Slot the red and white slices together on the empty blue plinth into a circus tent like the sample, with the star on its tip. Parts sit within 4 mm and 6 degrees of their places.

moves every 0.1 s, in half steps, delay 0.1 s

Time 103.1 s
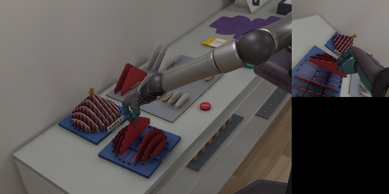C535 R474714521497600507419493558000t514539625i524552625m506553625r490541561l478541555e571619476

R498514496
R497510495
R497506495
R497502495
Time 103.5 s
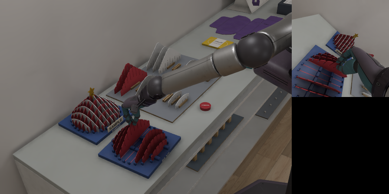C535 R473717520497600507419493558000t514539625i524552625m506553625r490541561l478541555e571622476

R497500495
R500502500497500500500
R505504504495500503500
R508508509493500505500
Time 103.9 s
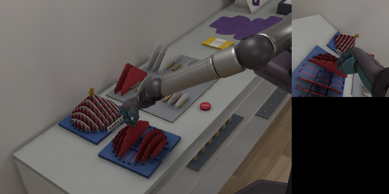C535 R473717519497600507419493558000t514539625i524552625m506553625r490541561l478541555e571623477

R508508509493500505500
R506506508
R505502504
hold
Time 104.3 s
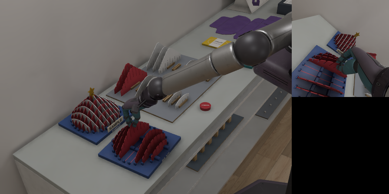C535 R473719521495600504419494558000t514539625i524552625m506553625r490541561l478541555e569620478

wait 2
Rt500505499i500498500m500498500
Rt500502500i500499500m500499500
Rt500499500i500501500m500501500
Rt500497499i500505500m500503499
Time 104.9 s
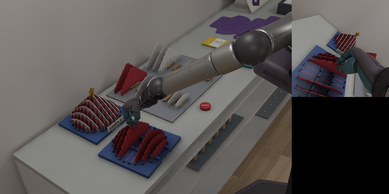C535 R473719521494600503419494558000t514538625i524552626m506553626r490541561l478541555e569620478

Rt500495500i501508501m500505500
Rt500491500i500510500m500509500r500500502l500500502
Rt500494500i499506499r500499503
Rt501498499i499503499
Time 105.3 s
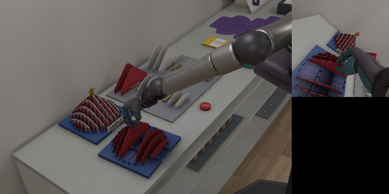C535 R473719521495600503419494558008t514535625i524558626m506557626r490541561l478541555e569620478

Rr500500502l500500501
Rr500500502
Rl500499501
Rl501499502
Rl501499502
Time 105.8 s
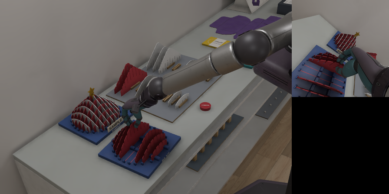C535 R473719521495600503419494558016t515531624i523562625m506563626r490540565l478540558e569620478

hold
R502496501
R502488501
R502476501
R502454507
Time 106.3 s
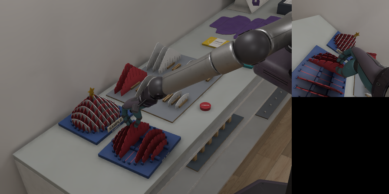C535 R473718521495600503419494558016t515531624i523562625m506563626r490540566l479539560e569620478

R501438517
R500430540
R501436564502502501500
R499452594
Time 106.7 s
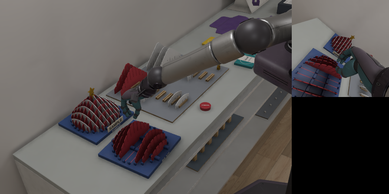C535 R473708525494600503419493558016t515531624i523562625m506563626r490540566l479539560e570612480

R499468612503502503500
R497484629
R499494633503500503500
R498502638502500504500
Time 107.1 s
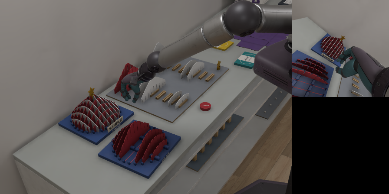C535 R472703544493600505420492559016t515531624i523562625m506563626r490540566l479539560e564603491

R499508636502500504500
R498510635502502504500
R496510634
R498510635502502504500
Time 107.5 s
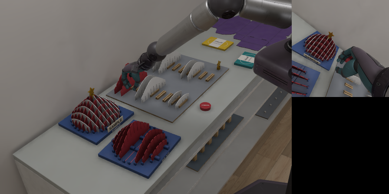C535 R472704565492599506420490559016t515531624i523562625m506563626r490540566l479539560e556598511

R498510635502500504500
R499510633503500505500
R499510633
R499512633503502503500
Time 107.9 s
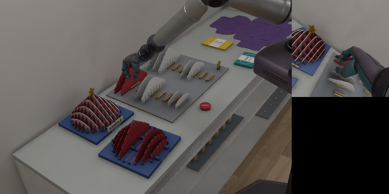C535 R470707591490599508420487559016t515531624i523562625m506563626r490540566l479539560e552597534

R499512633502502504500
R499512631502502504500
R500514623502500504500
R501514606
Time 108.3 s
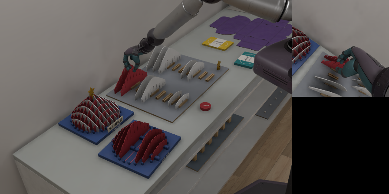C535 R470709611488599509421486560016t515531624i523562625m506563626r490540566l479539560e552602554

R501516585503500503500
R502516559
R501514535
hold
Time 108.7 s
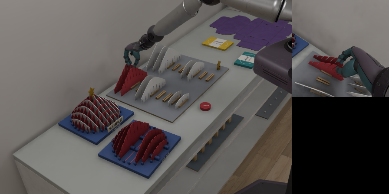C535 R469712628487599510421484559016t515531624i523562625m506563626r490540566l479539560e554609568

R503502505
hold
hold
hold
hold
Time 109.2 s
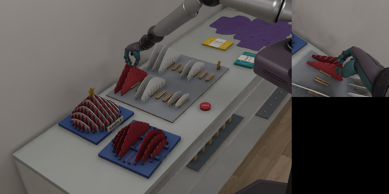C535 R469713630487599510421484559016t515531624i523562625m506563626r490540566l479539560e555610570

R503498497
hold
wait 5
R503508503499502502500
R502520504
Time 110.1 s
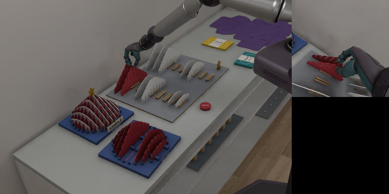C535 R469714630487599510421484559016t515531624i523562625m506563626r490540566l479539560e554610569

R503530503
R502530501
R504526498
R505520497
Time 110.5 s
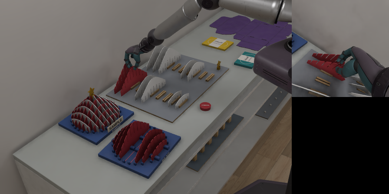C535 R469718630487599510422484560016t515531624i523562625m506563626r490540566l479539560e554614570

hold
hold
hold
Rt500503500i500495500m500494499
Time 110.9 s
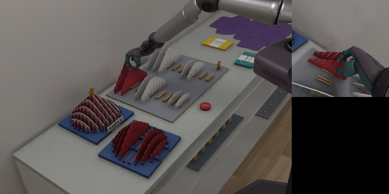C535 R469721630487599510422483560016t515531624i523562625m506563626r490540566l479539560e554616570

R503498500
Rt500503501i500495500m500495500
Rt500503500i500495500m500496500
Rt500504500i500495500m500496500
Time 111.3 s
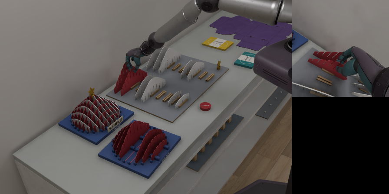C535 R469721630487599510422484560008t515534624i524557625m506557625r490540566l479539560e554617570

Rt500505500i500495500m500495500
Ri500496500m500495500
hold
Rt500504499i499498499m500499499l500500499
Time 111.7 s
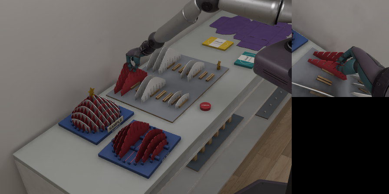C535 R469721630487599510422483560000t515537625i524552626m507552626r490540566l479539560e554617570

Rt500505498r500500498l500500497
Rt500507498i500496499m499497499r500500497
R503490500l500500497
R503482500i499495499r500501498l500501498
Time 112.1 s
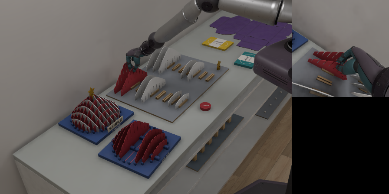C535 R469721630487599510422484560000t515538625i524552626m506552626r491540563l479539557e554617570

R503474500
R504470498
R503470500i499497499r499501498
R503474500
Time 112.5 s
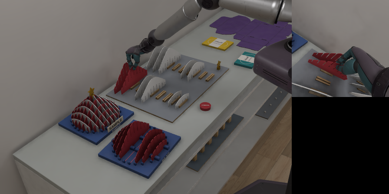C535 R469717630487599510422483560000t515538625i524551626m506552626r491541562l479540555e554614570

R503484500
hold
hold
hold
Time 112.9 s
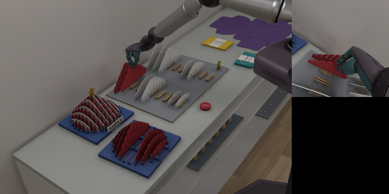C535 R469715630487599510422483560000t515538625i524551626m506552626r490541560l478540555e554611570

hold
hold
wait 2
Re505500510
hold
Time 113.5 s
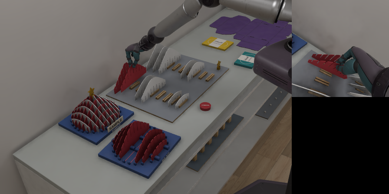C535 R469715630487599510422484560000t515538625i524551626m506552626r490541560l478540555e554611570

hold
hold
Re503502508
hold
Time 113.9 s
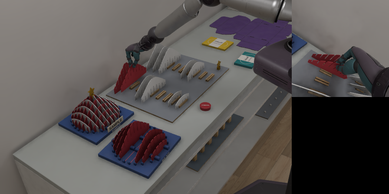C535 R469715630487599510422483560000t515538625i524551626m506552626r490541560l478540555e555611571

Re507500514
hold
Re507500514
hold
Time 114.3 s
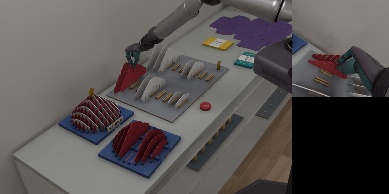C535 R469715630487599510422483560000t515538625i524551626m506552626r490541560l478540555e556611573

Re510500516
R503490497
R504478498
R504452498
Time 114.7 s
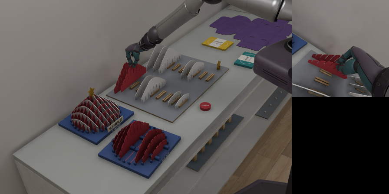C535 R469714630487599510422484560000t515538625i524551626m506552626r490541560l478540555e557610575

R504430498
R505412485e526432506
R505406470e525424492
R510412442e516420466
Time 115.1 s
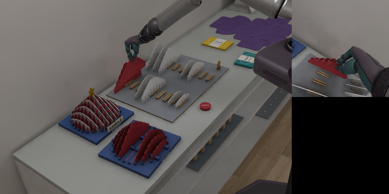C535 R470703629487599510422483560000t515538625i524551626m506552626r490541560l478540555e560602576

R512422418500498497500e509420437
R514440394e500428411
R517454378501498496500
R519470369500500494500
